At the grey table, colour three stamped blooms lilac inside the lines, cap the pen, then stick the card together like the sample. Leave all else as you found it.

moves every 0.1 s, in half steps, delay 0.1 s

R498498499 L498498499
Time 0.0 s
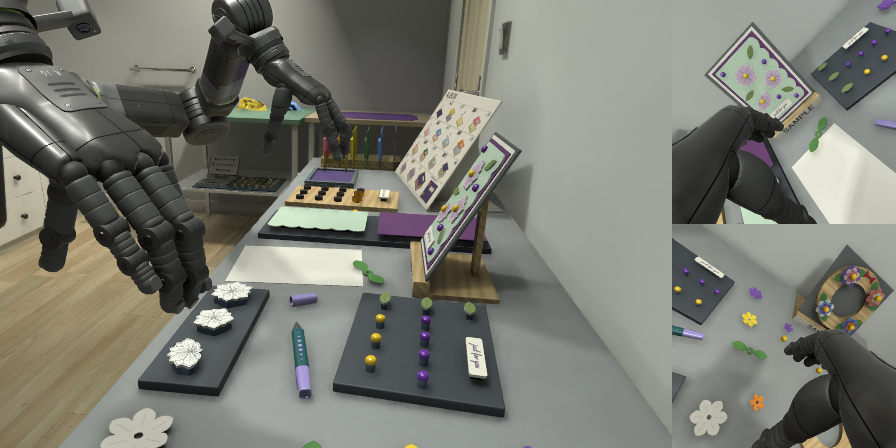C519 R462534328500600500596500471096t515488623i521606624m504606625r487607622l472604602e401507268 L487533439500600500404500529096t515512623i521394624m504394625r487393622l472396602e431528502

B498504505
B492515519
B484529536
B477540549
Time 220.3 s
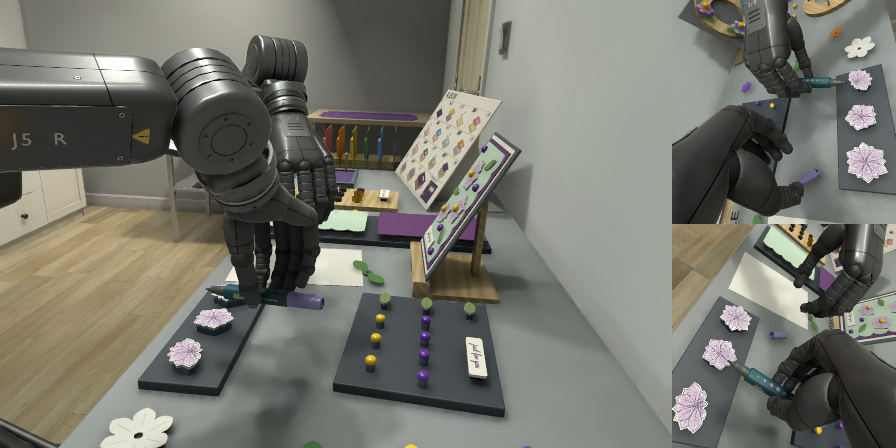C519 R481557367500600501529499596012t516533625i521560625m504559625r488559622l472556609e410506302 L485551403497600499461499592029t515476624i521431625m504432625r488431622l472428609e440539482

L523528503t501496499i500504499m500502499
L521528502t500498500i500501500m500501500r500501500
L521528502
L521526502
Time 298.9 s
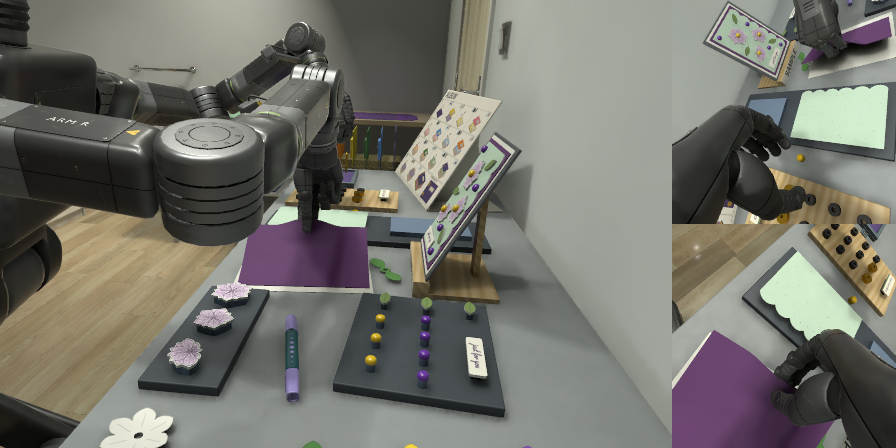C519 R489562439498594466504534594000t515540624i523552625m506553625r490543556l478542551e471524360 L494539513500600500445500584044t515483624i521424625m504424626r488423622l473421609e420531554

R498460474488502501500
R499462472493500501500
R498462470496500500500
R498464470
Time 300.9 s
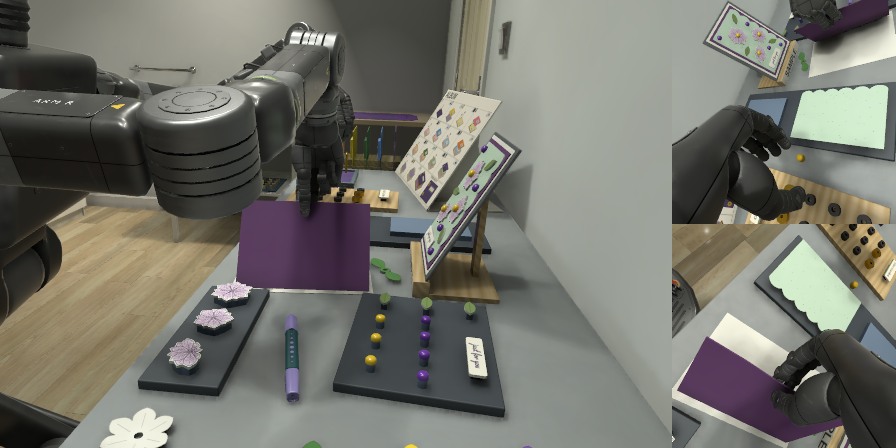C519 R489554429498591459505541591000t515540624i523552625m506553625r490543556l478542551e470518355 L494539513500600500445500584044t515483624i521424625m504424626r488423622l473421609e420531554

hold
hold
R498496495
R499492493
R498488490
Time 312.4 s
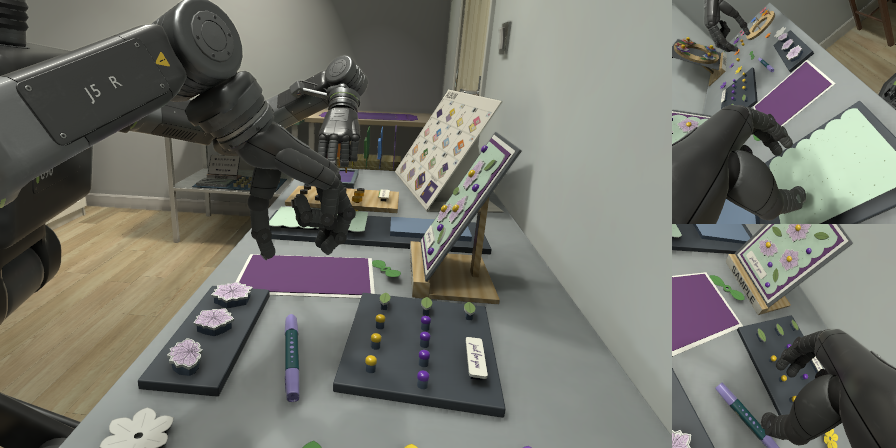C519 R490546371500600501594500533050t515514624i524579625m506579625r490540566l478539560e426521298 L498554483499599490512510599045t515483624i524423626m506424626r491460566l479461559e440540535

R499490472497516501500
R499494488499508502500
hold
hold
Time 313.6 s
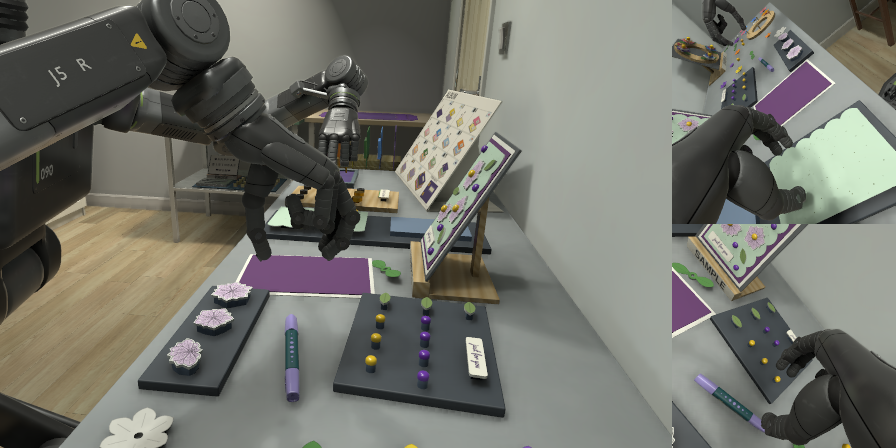C519 R490544366499600500597501523050t515514624i524579625m506579625r490540566l478539560e425521298 L498554483499599490512510599045t515483624i524423626m506424626r491460566l479461559e440540536

hold
L496506507498500499500
L494514515496500500500
L489528526490500502500
L487538534488500501500
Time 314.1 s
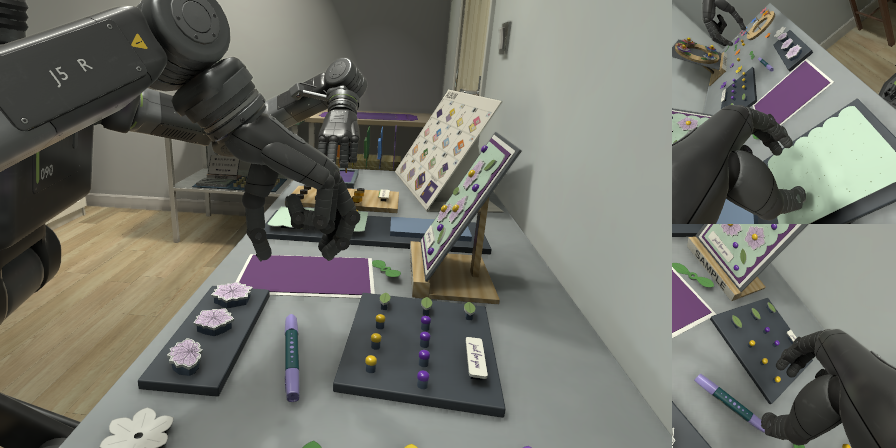C519 R490544366499600500597501523050t515514624i524579625m506579625r490540566l478539560e425521298 L497556485498599488512512598045t515483624i524423626m506424626r491460566l479461559e438542537

L488548537488500501500
L489548530490500502500
R498498499 L493546519
L495536509497500501500
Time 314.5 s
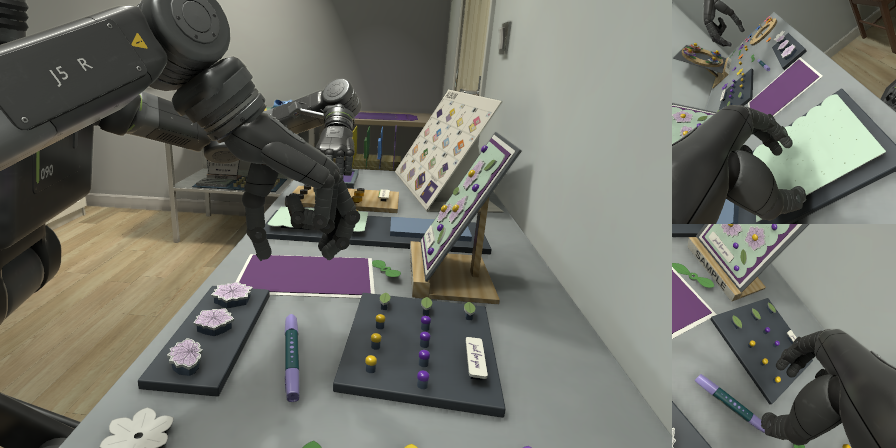C519 R490544366499600500597501523050t515514624i524579625m506579625r490540566l478539560e425521298 L495566491497598480512520597045t515483624i524423626m506424626r491460566l479461559e432547540

L498524504
L497514501
L498504495
L497500489
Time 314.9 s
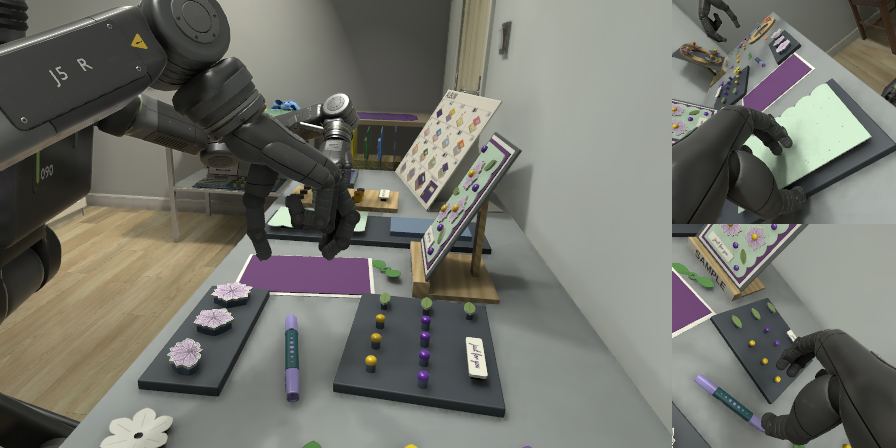C519 R490544366499600500597501523050t515514624i524579625m506579625r490540566l478539560e425521298 L495571492497598480512521597045t515483624i524423626m506424626r491460566l479461559e431549540

L495498484e502498501
L496498482
L496498482
L497498480t500499500
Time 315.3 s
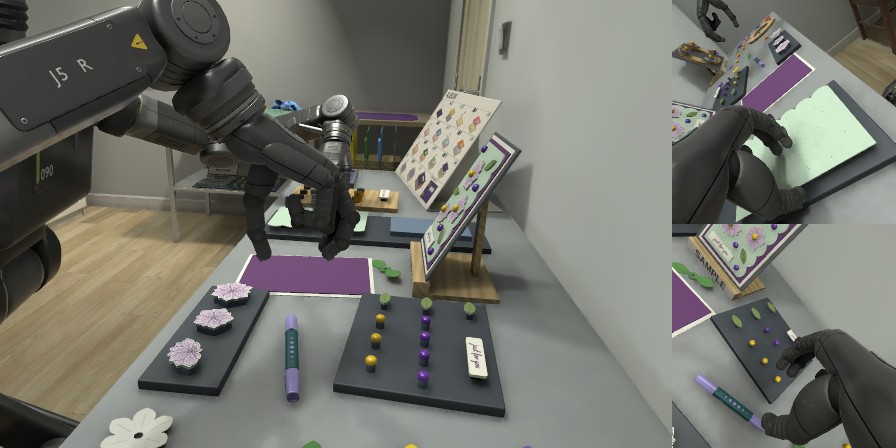C519 R490544366499600500597501523050t515514624i524579625m506579625r490540566l478539560e425521298 L495571489497598480512520597046t515485625i524423626m506424626r491460566l479461559e431549540

L495498479t500496500
L496498478t500493500
L496498482t501489500
L497498485t501485499
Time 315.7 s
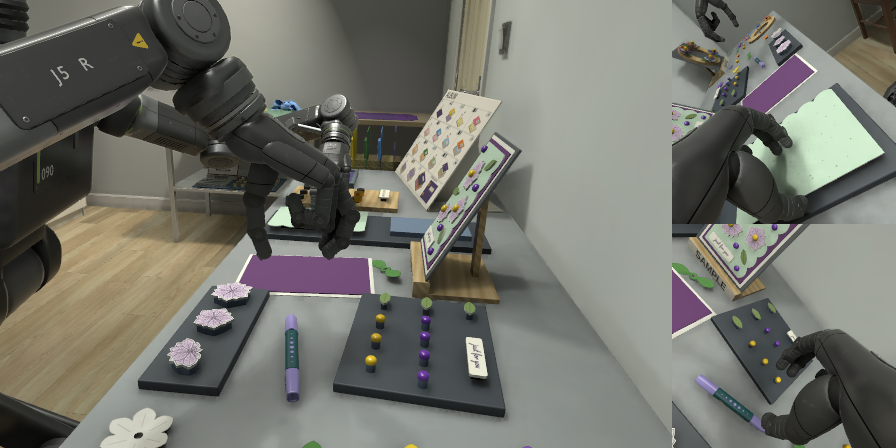C519 R490544367499600500597501523050t515514624i524579625m506579625r490540566l478539560e425521298 L494571486497598480512520597056t514494625i524423626m506424626r491460566l479461559e432549539

L497500489t501481499
L497500494t501479499
L498498499t501478498
L499496502t501478498
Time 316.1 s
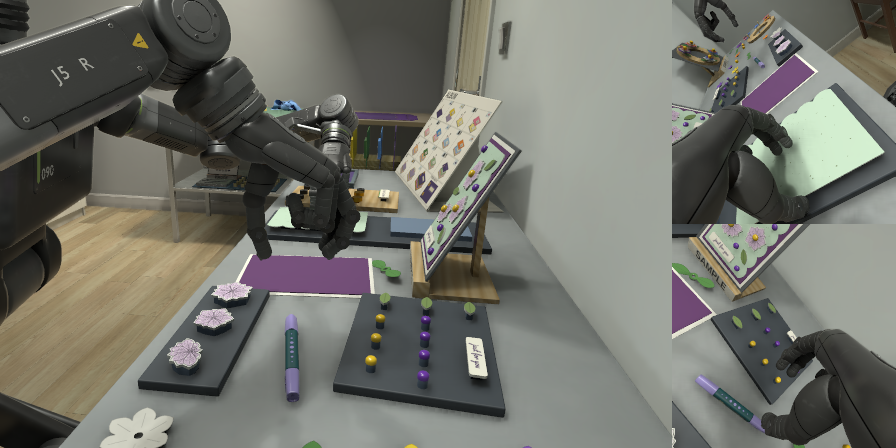C519 R490544366499600500597501523050t515514624i524579625m506579625r490540566l478539560e425521298 L494571486497598481512520597052t515491625i524423626m506424626r491460566l479461559e432549539

L499492502t501479497
L500486500t501481497
L498476495501502498500
L497472489505500498500t500495499
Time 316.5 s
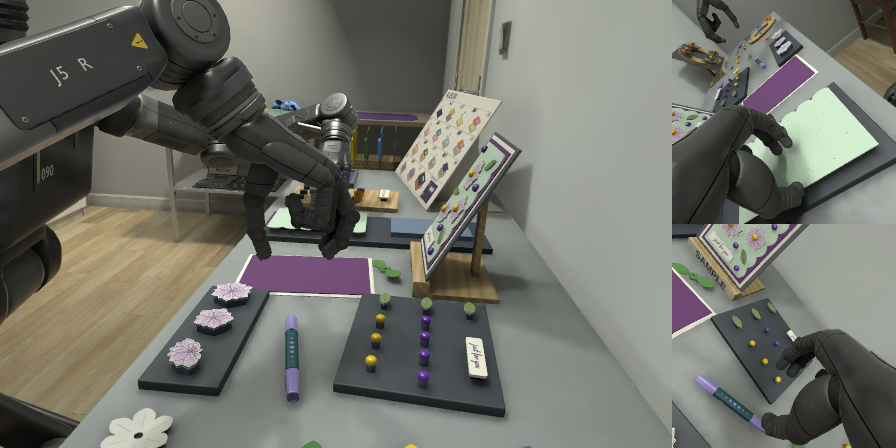C519 R490544366499600500597501523050t515514624i524579625m506579625r490540566l478539560e425521298 L495569487497598480512520597033t516471622i524423626m506424626r491460566l479461559e432549539

L498470478513500497500t499502501
L499476468519500498500t499506501
L499480454527500496500t499508502
L499486450531500496500t500509501
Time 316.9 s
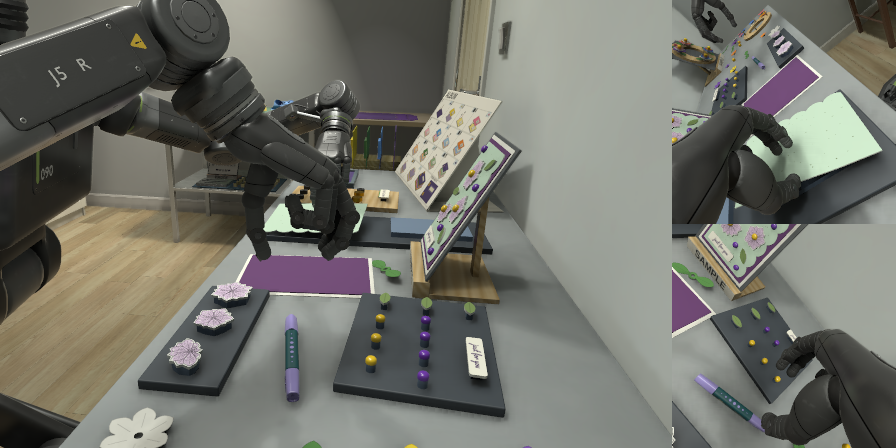C519 R490544366499600500597501523050t515514624i524579625m506579625r490540566l478539560e425521298 L495564482498600490512510599034t515472623i524423626m506424626r491460566l479461559e437545537

L500486448534500495500t500509501
L499486450534500495500t500508501
L497486449537500494500t500506501
L499488450536500496500
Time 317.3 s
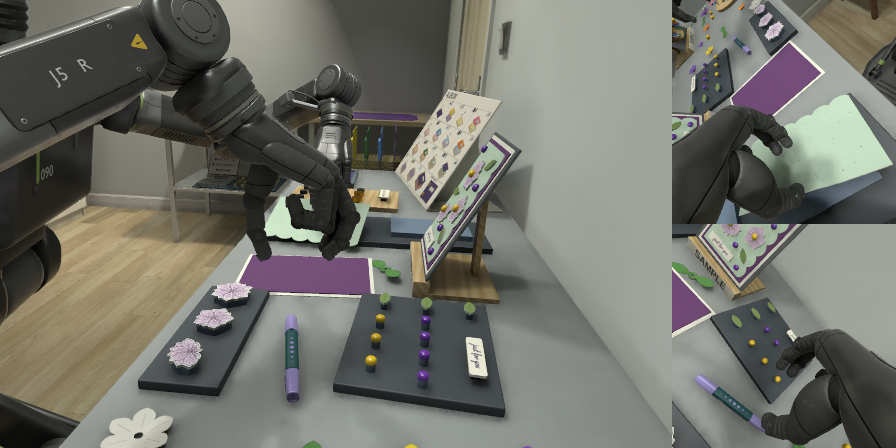C519 R490544366499600500597501523050t515514624i524579625m506579625r490540566l478539560e425521298 L495562472502599515512485598044t515482624i524423626m506424626r491460566l479461559e445540529

L500490453532500494500t500501500e542464454
L499490454530500495500e535458458
L497492467522500496500t500499500e527460469
L498494478514500498500e518470478
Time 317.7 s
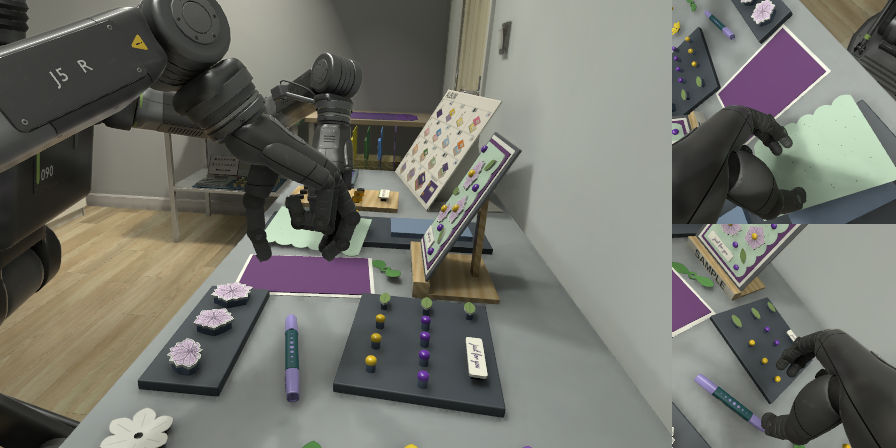C519 R490544366499600500597500523050t515514624i524579625m506579625r490540566l478539560e425521298 L495560463505593537512463592046t515484625i524423626m506424626r491460566l479461559e452532521

L497498492507500499500t500499500
hold
hold
hold
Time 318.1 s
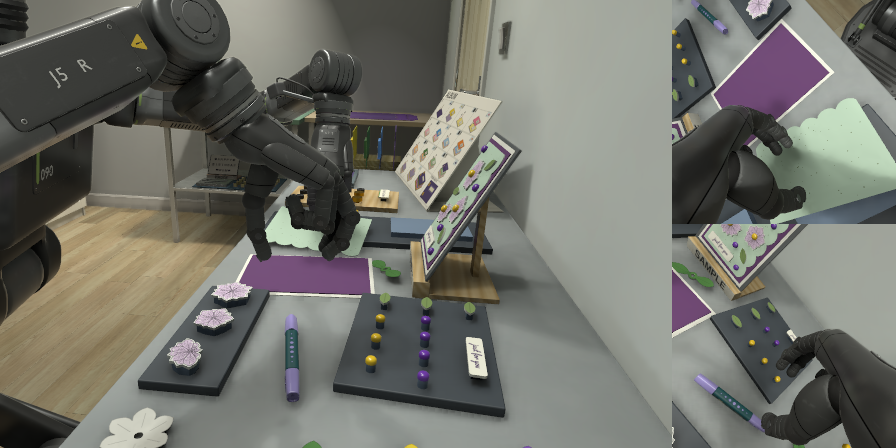C519 R490544366499600500597501523050t515514624i524579625m506579625r490540566l478539560e425521298 L495560462505591542511458590045t515483625i524423626m506424626r491460566l479461559e453530520

L498498504495500502500
L498500508487500503500
L499502515478502502500
L499504520471502503500
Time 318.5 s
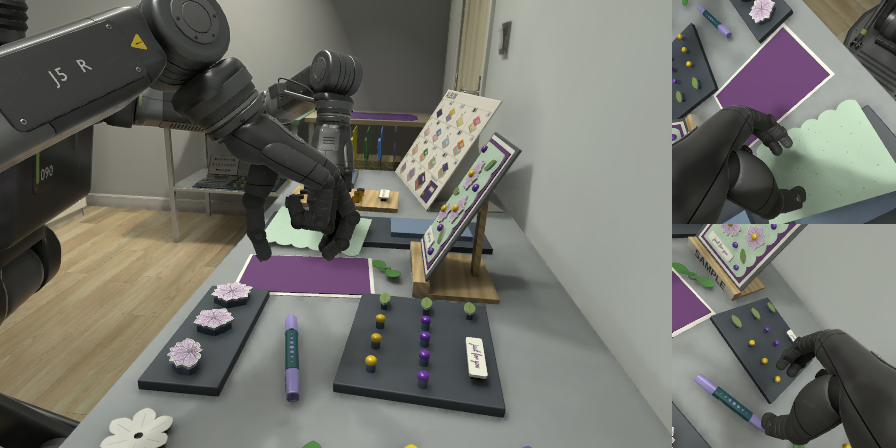C519 R490544366499600500597500523050t515514624i524579625m506579625r490540566l478539560e425521298 L495560462504594534512465593045t515483625i524423626m506424626r491460566l479461559e452532522

L498504521466502505500
L498504521463502506500
L498506521463504506500
L498506521463504506500
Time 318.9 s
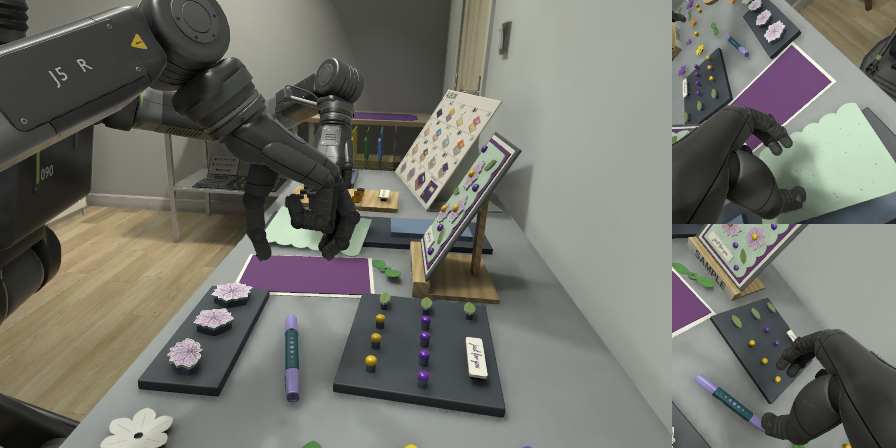C519 R490544366499600500597500523050t515514624i524579625m506579625r490540566l478539560e425521298 L495562465501599510515490598045t515483625i524423626m506424626r491460566l479461559e446539529

L498506521463502506500
L498508521466502505500
L497512519470502505500
L497516514478502504500
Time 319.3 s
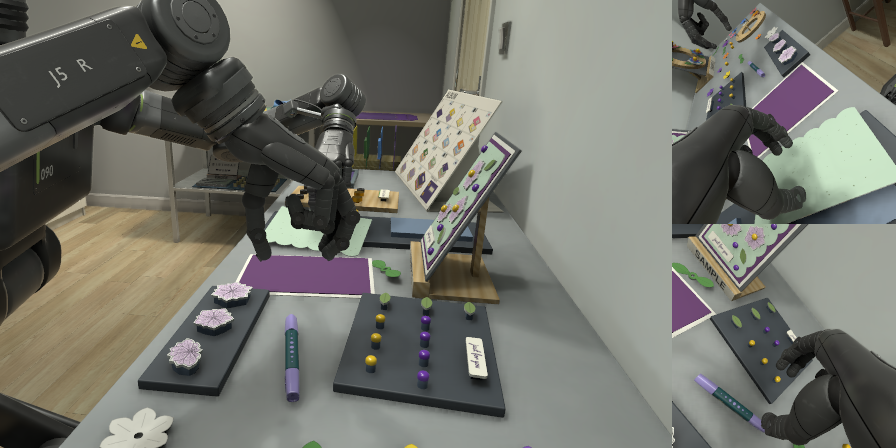C519 R490544366499600500597501523050t515514624i524579625m506579625r490540566l478539560e425521298 L495564469497599486517514598045t515483625i524423626m506424626r491460566l479461559e440545533

L498518508486502502500
L498518504
L499514502
L497510501
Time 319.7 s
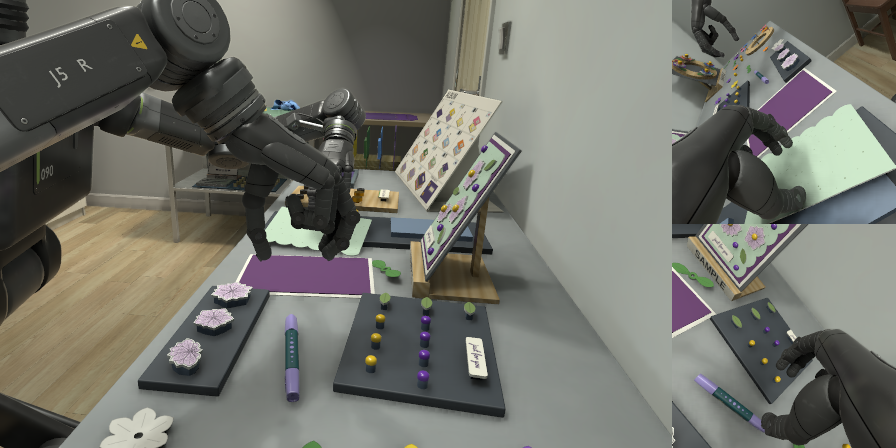C519 R490544366499600500597501523050t515514624i524579625m506579625r490540566l478539560e425521298 L495568469496598480518520596045t515483625i524423626m506424626r491460566l479461559e438548533

L497508501
L497504501500500500500
hold
hold
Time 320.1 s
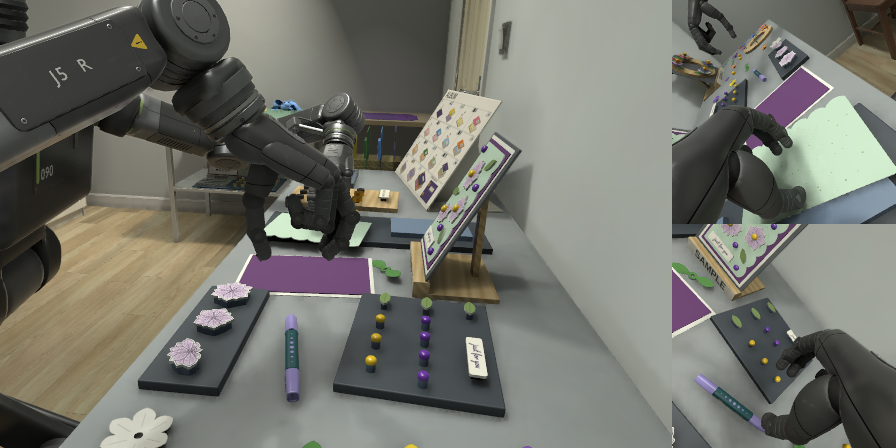C519 R490544366499600500597501523050t515514624i524579625m506579625r490540566l478539560e425521298 L495569469496598480518520596045t515483625i524423626m506424626r491460566l479461559e438549533

L499498502
L499498506
L499498511
L499498515
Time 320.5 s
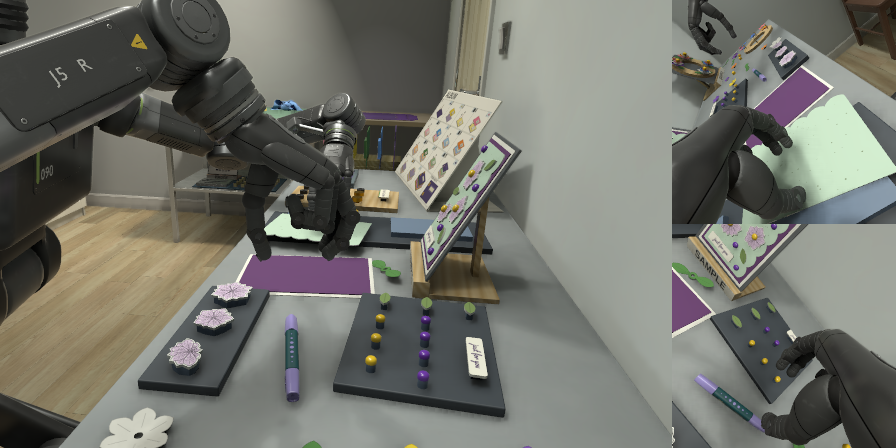C519 R490544366499600500597501523050t515514624i524579625m506579625r490540566l478539560e425521298 L495569470496598480518520596045t515483625i524423626m506424626r491460566l479461559e438549533

L498498517
L498498517
L498500517
L497500514e495492509
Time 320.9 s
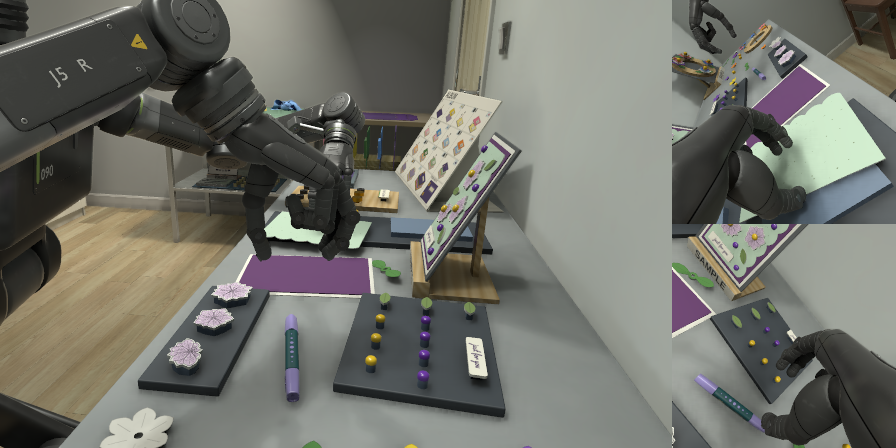C519 R490544366499600500597501523050t515514624i524579625m506579625r490540566l478539560e425521298 L495569474496598480518520596045t515483625i524423626m506424626r491460566l479461559e437548535

L498498512
L498496508
hold
hold
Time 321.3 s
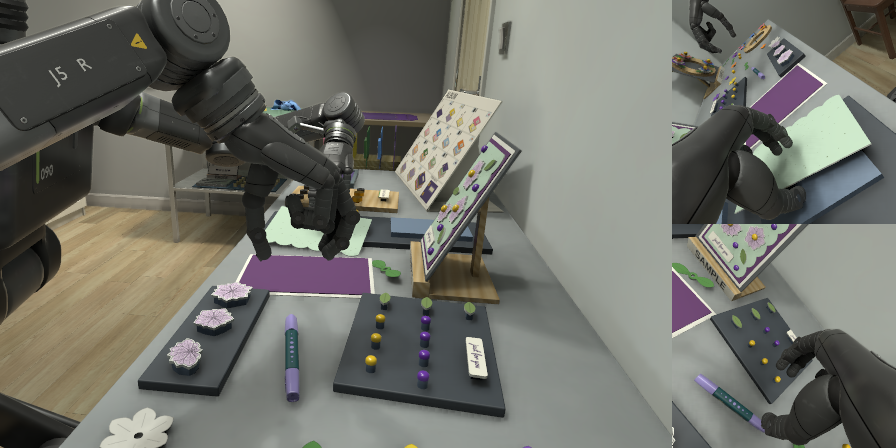C519 R490544366499600500597501523050t515514624i524579625m506579625r490540566l478539560e425521298 L495569475496598480518520596045t515483625i524423626m506424626r491460566l479461559e436547536

hold
L498494504
L498490504t500502500i500498500m500497500
L499482506t500508500i500492500m500492500
L500476504t500513500i500487500m500486500
L499472502t500517500i500483500m500483500
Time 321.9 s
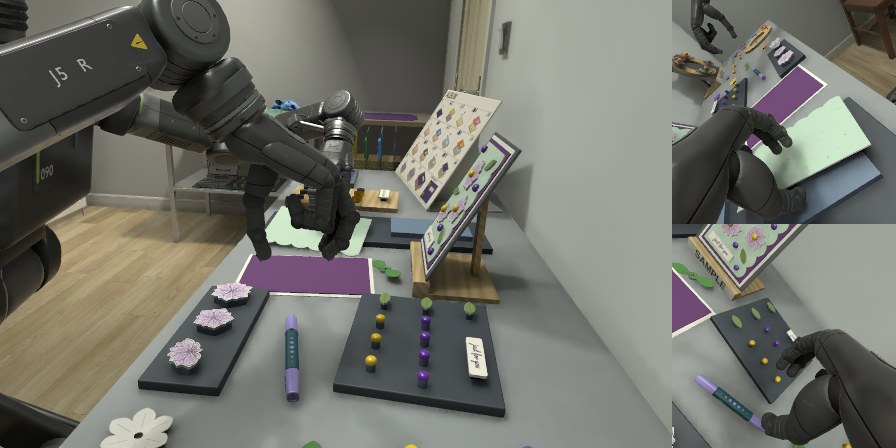C519 R490544366499600500597501523050t515514624i524579625m506579625r490540566l478539560e425521298 L495567476496598480518520596053t515487625i524419626m506419626r491460566l479461559e437546536

L498476495t500517500i500486500m500483500
L497482487503502499500i500489500
L498490478505504498500
L499496472508504497500
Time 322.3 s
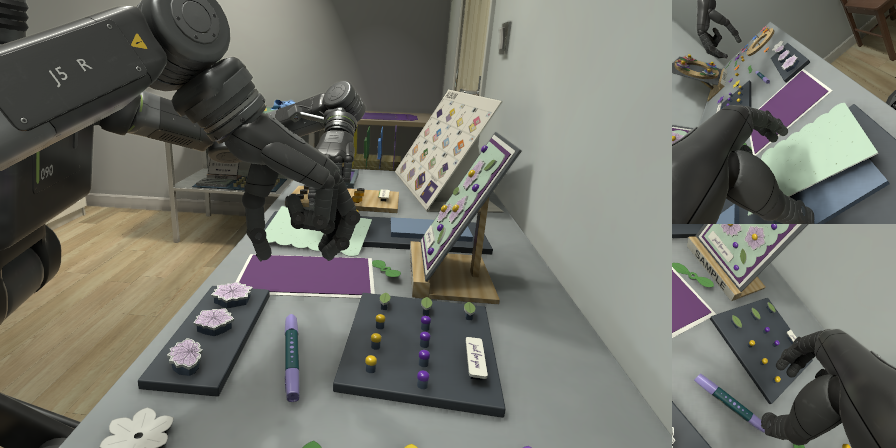C519 R490544366499600500597501523050t515514624i524579625m506579625r490540566l478539560e425521298 L495563474497598481518519596091t515506625i524401626m506400626r491460566l479461559e439544535

L497500471508504497500
L497500471508502497500
L497498471507502499500
L500498470507504499500
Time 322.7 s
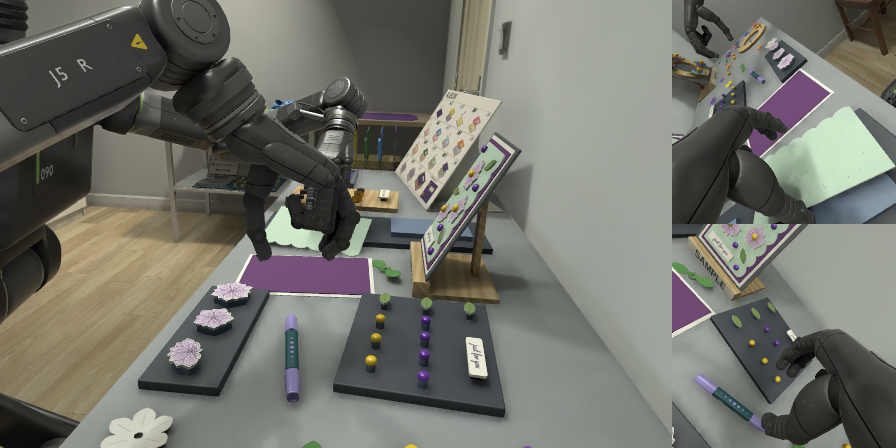C519 R490544366499600500597501523050t515514624i524579625m506579625r490540566l478539560e425521298 L495563469498599487521513597092t515507625i524400626m506400626r491460566l479461559e442544532

L499500472507504499500
L497500471508504497500
L497500471508504497500
L499500472506504497500
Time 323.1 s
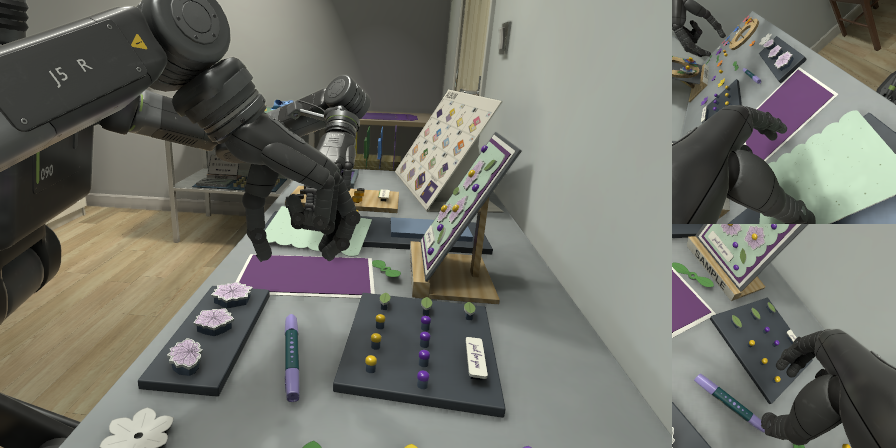C519 R490544366499600500597501523050t515514624i524579625m506579625r490540566l478539560e425521298 L495563463498600493524508597092t515507625i524400626m506400626r491460566l479461559e445543528

L498504474505502498500
L497508480505502498500
L497514487
L498518495
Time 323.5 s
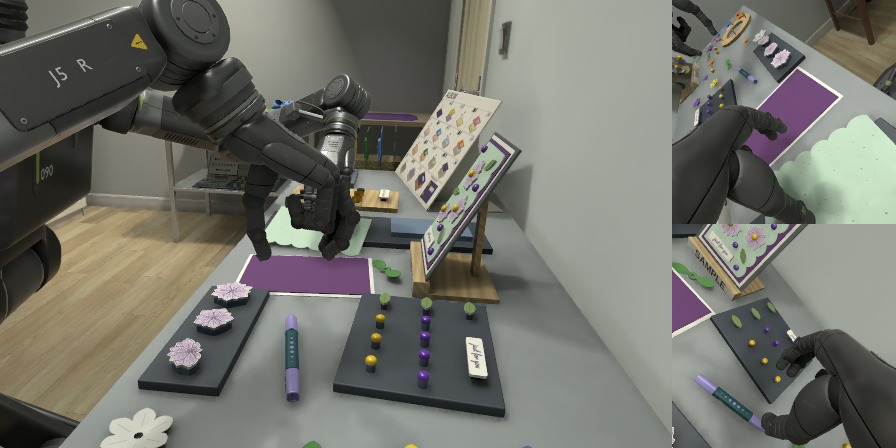C519 R490544366499600500597501523050t515514624i524579625m506579625r490540566l478539560e425521298 L495565458499600497525503597092t515506625i524400626m506400626r491460566l479461559e447543525

L498520499
L499516502
L499512502
L499508502
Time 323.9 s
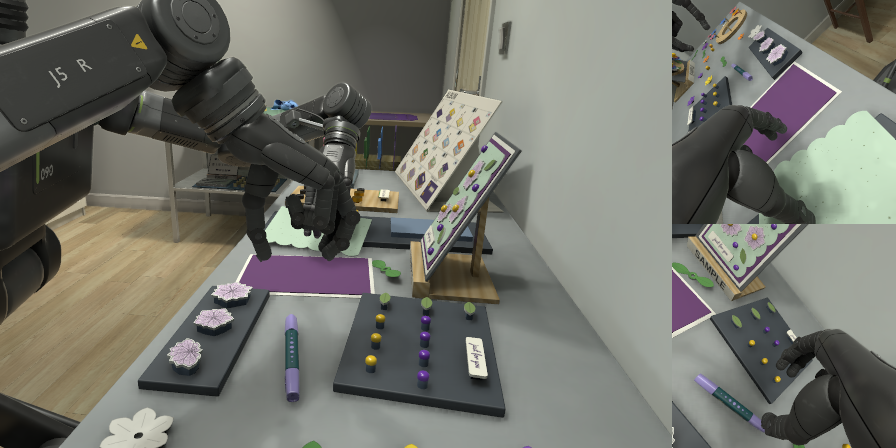C519 R490544366499600500597501523050t515514624i524579625m506579625r490540566l478539560e425521298 L495569457499600497525503597092t515507625i524400626m506400626r491460566l479461559e446545524

hold
hold
hold
L496500503
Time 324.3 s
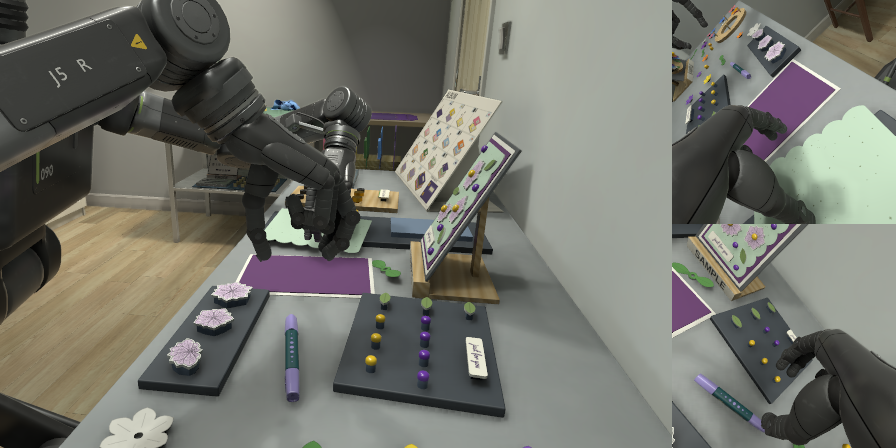C519 R490544366499600500597501523050t515514624i524579625m506579625r490540566l478539560e425521298 L495570457499600497525503597092t515507625i524400626m506400626r491460566l479461559e446545524

L496502503503500499500
L499504502505500498500
L499506502511500497500
L499508502515500497500
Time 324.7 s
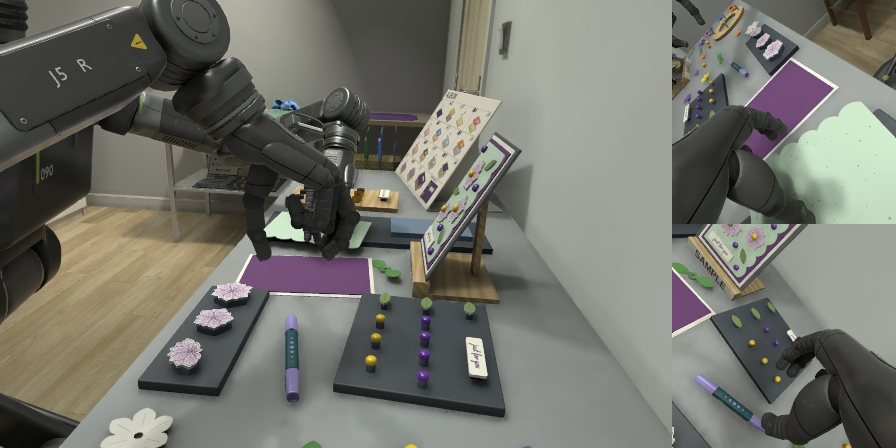C519 R490544366499600500597501523050t515514624i524579625m506579625r490540566l478539560e425521298 L495571458500600500525500597092t515506625i524400626m506400626r491460566l479461559e446545524

L497508501519500494500
L499508502521500495500
L498508504519500494500e509482496
L499504506513500496500
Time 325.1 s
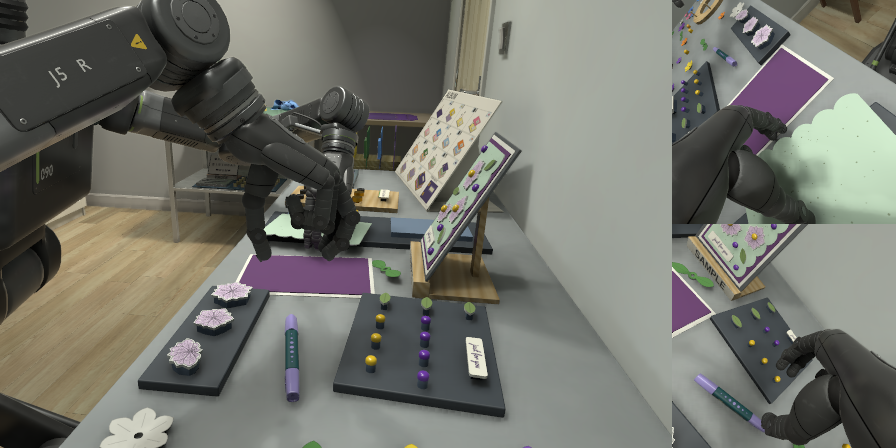C519 R490544366499600500597501523050t515514624i524579625m506579625r490540566l478539560e425521298 L495573458503599513525487596092t515506625i524400626m506400626r491460566l479461559e448542523

L500502513508500497500t500501499
L502500517
L503498520503500499500
L503498515
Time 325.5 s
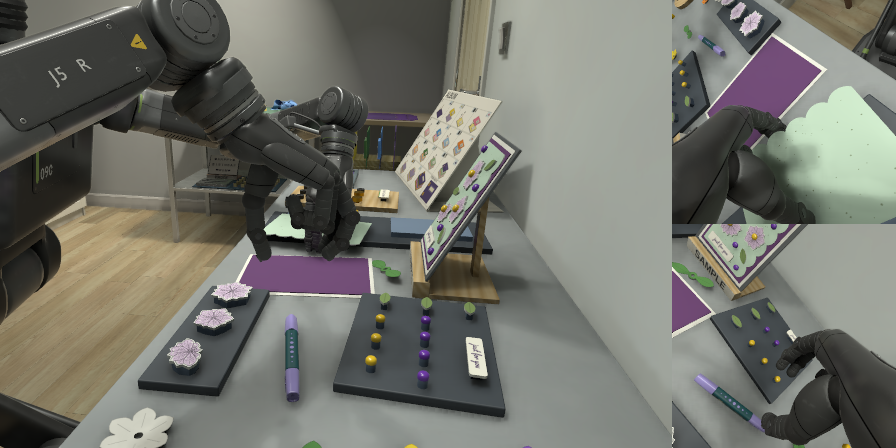C519 R490544366499600500597501523050t515514624i524579625m506579625r490540566l478539560e425521298 L496574461505598519525481595092t515507624i524400626m506400626r491460566l479461559e448541524

L501498512
Lt500500501
hold
hold
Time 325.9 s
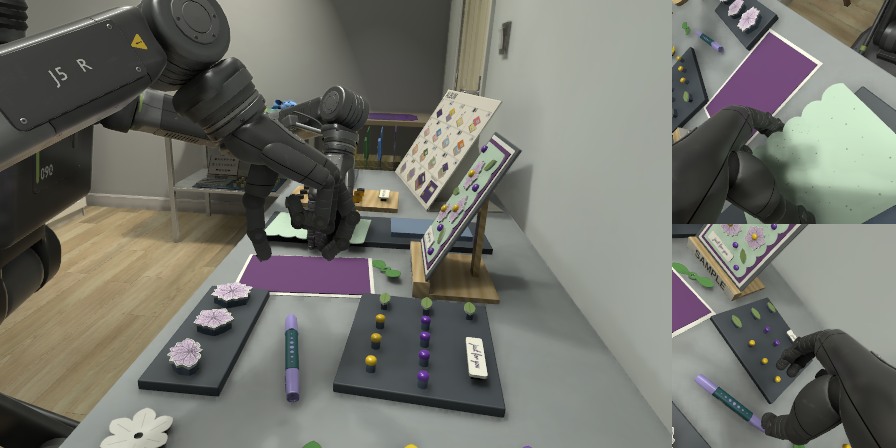C519 R490544366499600500597501523050t515514624i524579625m506579625r490540566l478539560e425521298 L496573463505598519525480595093t515508624i524400626m506400626r491460566l479461559e448541524

Lt500499500
hold
L498498504
L496498507500496500500
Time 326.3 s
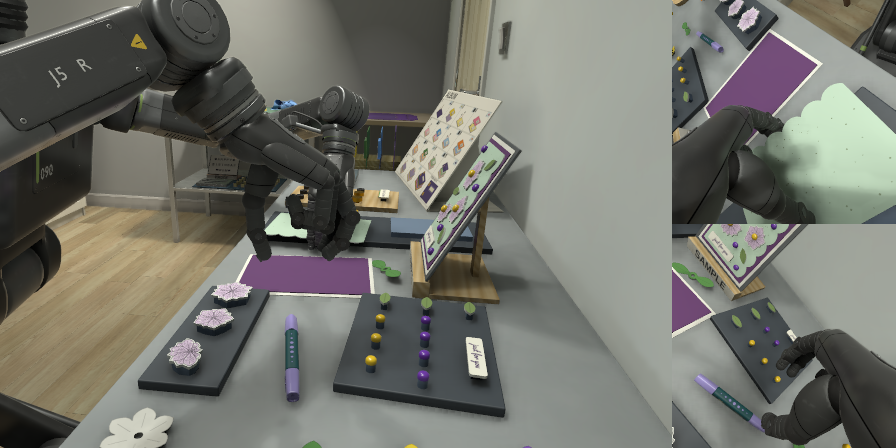C519 R490544366499600500597501523050t515514624i524579625m506579625r490540566l478539560e425521298 L496574462505598519525480595092t515507624i524400626m506400626r491460566l479461559e448541524

L496496512500490500500
L494496515500488500500
L494498515500490500500
L495498513500490500500
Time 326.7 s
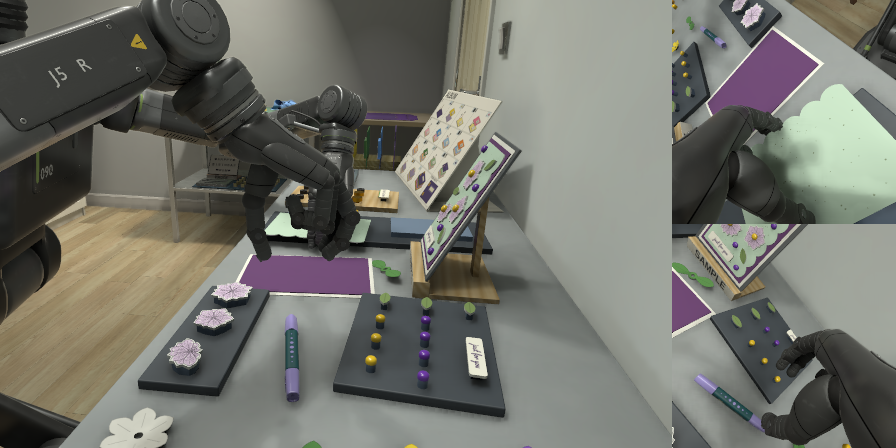C519 R490544366499600500597500523050t515514624i524579625m506579625r490540566l478539560e425521298 L496573464504598519519480596094t515507624i524397625m506399626r491460566l479461559e446541527

Li500504500
L497498505500496500500m500502499
L496500498i500506501
L497500494
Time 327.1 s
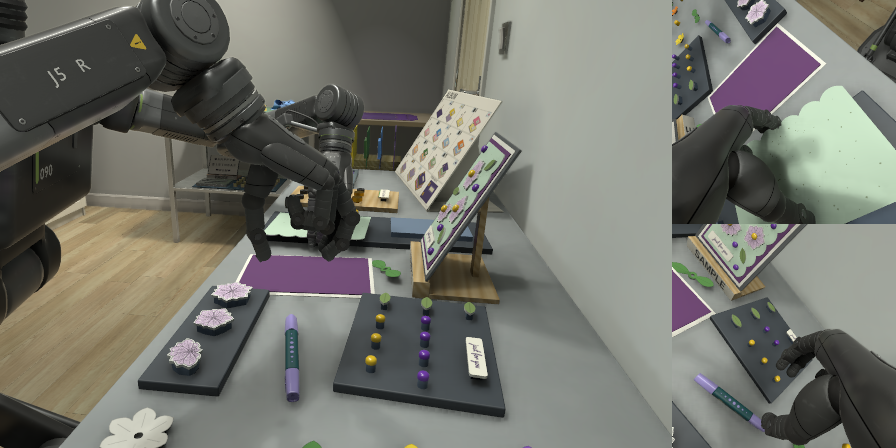C519 R490544366499600500597501523050t515514624i524579625m506579625r490540566l478539560e425521298 L495573465503598519515480597094t515507624i524398624m506399625r491460566l479461559e446541527

L500498491505500498500t500497500i500505501m500502500
L508494488513500497500t500492501i500506501m500503501r499500498l500500499
L509492487515500497500t500488502i499506501m500505501r500500497l500500497
L506496489513500497500t500491502i499505501
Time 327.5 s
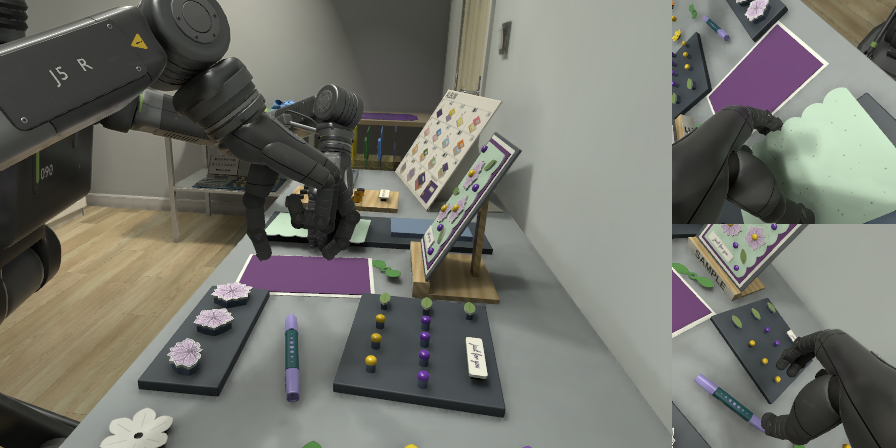C519 R490544366499600500597500523050t515514624i524579625m506579625r490540566l478539560e425521298 L496573463504596526515474595082t515500625i524404626m506402625r490460565l479461558e448540524

L499498493507500499500t500494500i499505500m500504500r500500497
L498498495505500498500t500496500i500504500m500503500r500500497l501499498
L497498494505500498500t500499500i500502500m500501500l501499498
L496498491505500498500t500499500i500501500m500501500r500500497l501499498
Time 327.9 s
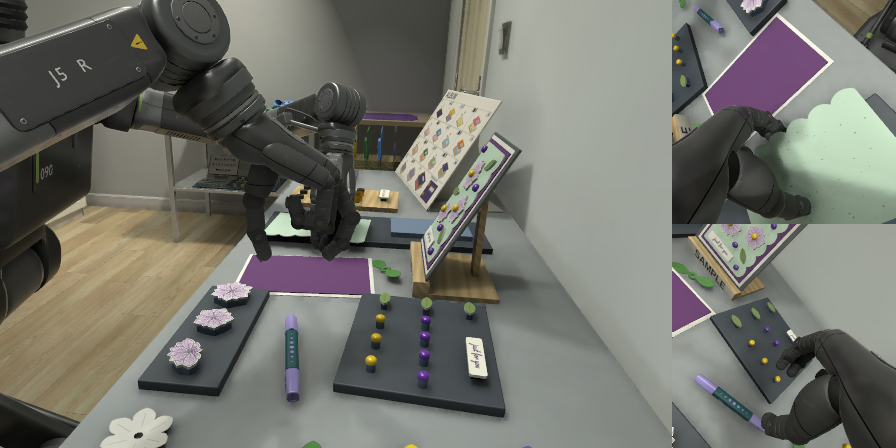C519 R490544366499600500597501523050t515514624i524579625m506579625r490540566l478539560e425521298 L497573461505595531515469594071t515493626i524409626m506406625r490460561l479460555e450539522

L496498491507500499500t500498499i500503500m500503500r500500497l500500498
L497498492507500499500t500496499i500504500l500500498
L497498494507500499500t500505499i500502500m500504500r500500506l500501506
L497498494508500497500t500501499i500503500m500505500
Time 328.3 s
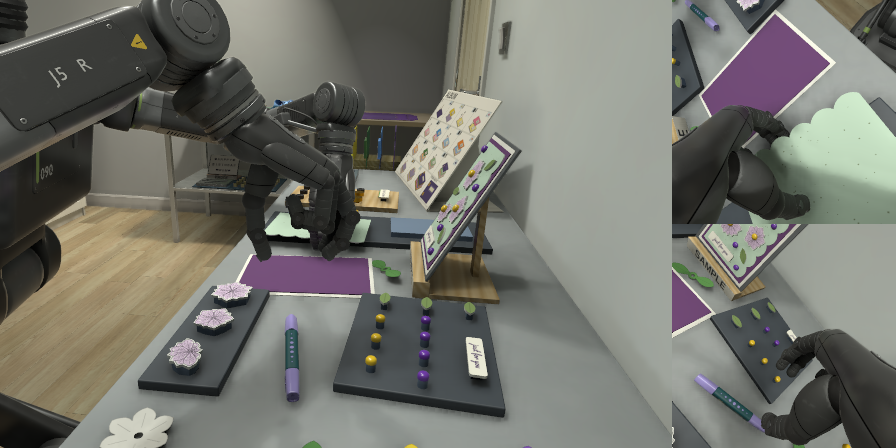C519 R490544366499600500597501523050t515514624i524579625m506579625r490540566l478539560e425521298 L496573459505593536514464592066t515491625i524412626m506409625r491460560l479460554e452538520

L496498491510500498500t500499500i500508500m500510500
L496500491510500498500t500492500i500509500m500506500
L497500492510500498500t500497500i500501500m500502500l500500499
L497498492513500497500t500501500i500501500m500502500l500501500
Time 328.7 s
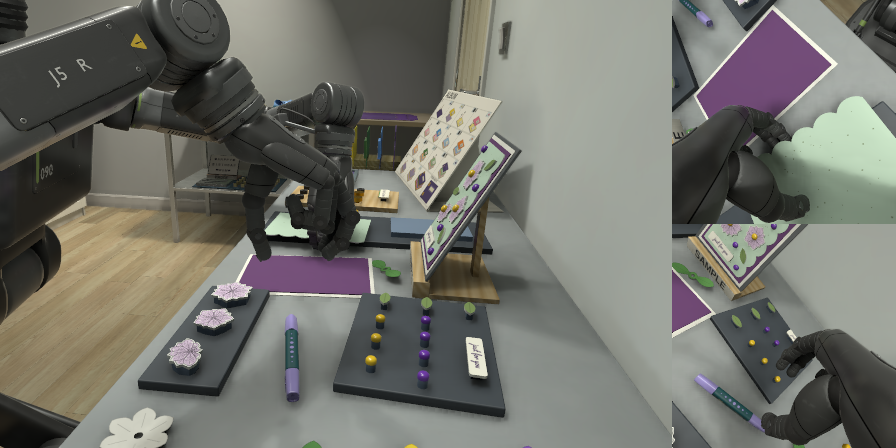C519 R490544366499600500597501523050t515514624i524579625m506579625r490540566l478539560e425521298 L496573458506591541514458590056t515489625i524419626m506417626r491460566l479461560e453537517

L497498494511500497500t500498500i500505500m500505500l500501500
Li500504500l500500501
Li500505500m500505500
Lt500496500l500499500
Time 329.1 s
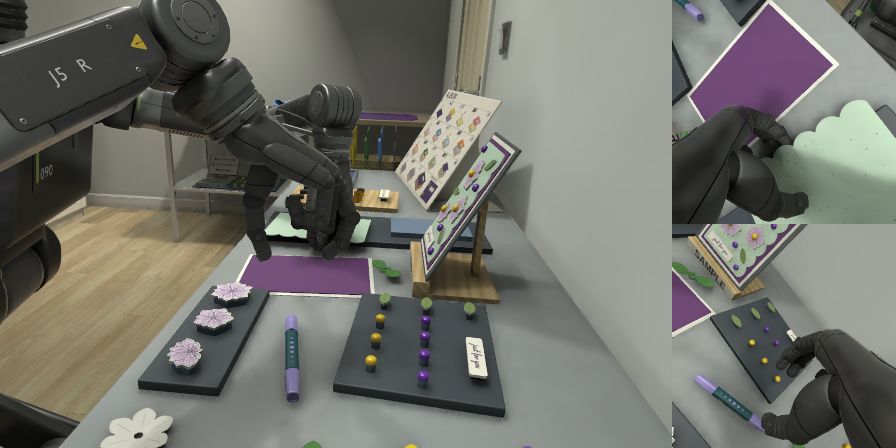C519 R490545366499600500597501523050t515514624i524579625m506579625r490540566l478539560e425521298 L496573457507588547513453587051t515488625i524422626m506421626r491460566l479461560e454536515

Lt500496500
Lt500500499
Lt500496499i500503499m500503499r500500499l500500499
Lt500498500i500500499m501500500r499500500l500501500
L498500504497502501500
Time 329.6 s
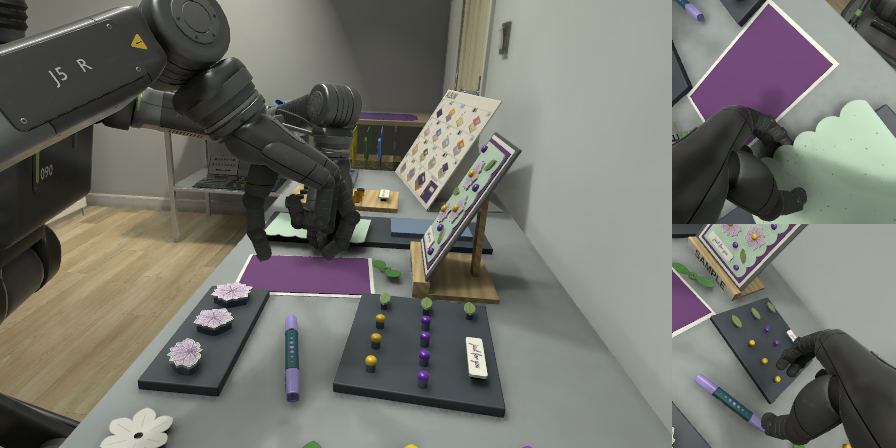C519 R490544366499600500597500523050t515514624i524579625m506579625r490540566l478539560e425521298 L496573457508588546514453587043t516483624i524425625m506425625r490460565l478461560e454536515

L499500506495502502500i500498500m500499500r500500501
L499502511493502501500
L499502511493502501500l500499500
hold
